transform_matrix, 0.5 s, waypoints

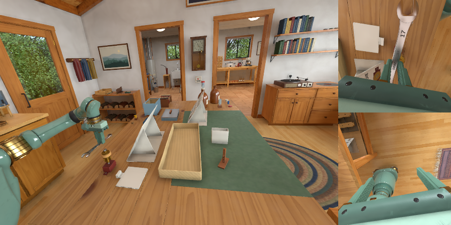R 504 -254 269, 0 0 -100, 6 -100 0, 110. L 445 398 227, 1 0 -100, -99 17 -1, 16. Base. Camera 941 -225 630, -15 92 -36, 99 13 -8
right matrix: 0.998 0.064 -0.002 0.504 0.064 -0.998 0.002 -0.254 -0.002 -0.002 -1.000 0.269; gripper: 0.110
left matrix: -0.167 -0.986 0.008 0.445 -0.986 0.167 -0.003 0.398 0.001 -0.008 -1.000 0.227; gripper: 0.016
base: 0.000 0.000 0.000

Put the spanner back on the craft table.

right matrix: 0.998 0.064 -0.001 0.503 0.064 -0.998 0.002 -0.253 -0.001 -0.002 -1.000 0.270
left matrix: -0.167 -0.986 0.008 0.445 -0.986 0.167 -0.004 0.399 0.003 -0.008 -1.000 0.228; gripper: 0.000
base: 0.029 -0.135 0.021
